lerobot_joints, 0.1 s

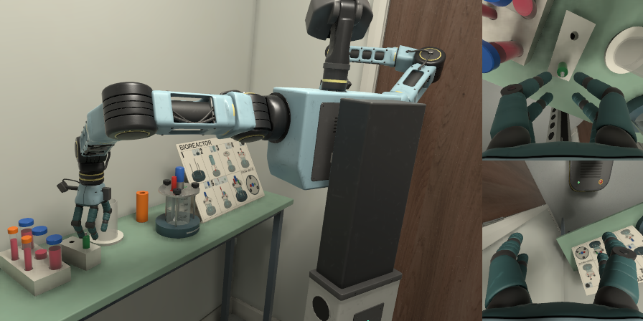R joints -2 125 24 115 -50 91 124, 366 -301 411, 0 0 -100, 0 100 0, 112, tips 19 -66 131, 19 66 131, -19 66 131, -19 -66 131. L joints 63 102 -88 103 -90 64 -37, 319 537 104, 0 0 -100, 80 -60 0, 31, tips 19 24 130, 19 -23 131, -19 -23 131, -19 23 131. Torso joints 772. Base. Camera -627 680 546, 82 -51 -24, -51 -86 8
{"right_j1.pos": -1.9, "right_j2.pos": 125.0, "right_j3.pos": 23.7, "right_j4.pos": 115.5, "right_j5.pos": -49.6, "right_j6.pos": 91.3, "right_j7.pos": 124.2, "right_grip.pos": 100, "right_thumb_x.pos": 18.6, "right_thumb_y.pos": -65.8, "right_thumb_z.pos": 131.2, "right_index_x.pos": 18.6, "right_index_y.pos": 65.7, "right_index_z.pos": 131.2, "right_middle_x.pos": -18.6, "right_middle_y.pos": 65.7, "right_middle_z.pos": 131.2, "right_ring_x.pos": -18.6, "right_ring_y.pos": -65.7, "right_ring_z.pos": 131.2, "left_j1.pos": 62.7, "left_j2.pos": 102.4, "left_j3.pos": -88.1, "left_j4.pos": 102.7, "left_j5.pos": -89.9, "left_j6.pos": 64.4, "left_j7.pos": -36.6, "left_grip.pos": 28, "left_thumb_x.pos": 18.6, "left_thumb_y.pos": 23.6, "left_thumb_z.pos": 130.5, "left_index_x.pos": 18.6, "left_index_y.pos": -23.4, "left_index_z.pos": 131.1, "left_middle_x.pos": -18.6, "left_middle_y.pos": -23.2, "left_middle_z.pos": 130.8, "left_ring_x.pos": -18.6, "left_ring_y.pos": 23.4, "left_ring_z.pos": 130.7, "t1.pos": 772.2, "forward.pos": 0.0, "left.pos": 0.0, "turn_left.pos": 0.0}

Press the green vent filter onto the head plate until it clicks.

{"right_j1.pos": -1.9, "right_j2.pos": 125.0, "right_j3.pos": 23.7, "right_j4.pos": 115.5, "right_j5.pos": -49.7, "right_j6.pos": 91.3, "right_j7.pos": 124.2, "right_grip.pos": 100, "right_thumb_x.pos": 18.6, "right_thumb_y.pos": -65.8, "right_thumb_z.pos": 131.2, "right_index_x.pos": 18.6, "right_index_y.pos": 65.7, "right_index_z.pos": 131.2, "right_middle_x.pos": -18.6, "right_middle_y.pos": 65.7, "right_middle_z.pos": 131.2, "right_ring_x.pos": -18.6, "right_ring_y.pos": -65.7, "right_ring_z.pos": 131.2, "left_j1.pos": 61.2, "left_j2.pos": 100.8, "left_j3.pos": -89.8, "left_j4.pos": 101.4, "left_j5.pos": -90.5, "left_j6.pos": 61.2, "left_j7.pos": -36.3, "left_grip.pos": 27, "left_thumb_x.pos": 18.7, "left_thumb_y.pos": 23.6, "left_thumb_z.pos": 130.5, "left_index_x.pos": 18.6, "left_index_y.pos": -23.5, "left_index_z.pos": 131.1, "left_middle_x.pos": -18.6, "left_middle_y.pos": -23.3, "left_middle_z.pos": 130.7, "left_ring_x.pos": -18.6, "left_ring_y.pos": 23.5, "left_ring_z.pos": 130.7, "t1.pos": 772.2, "forward.pos": -0.1, "left.pos": 0.2, "turn_left.pos": 0.0}
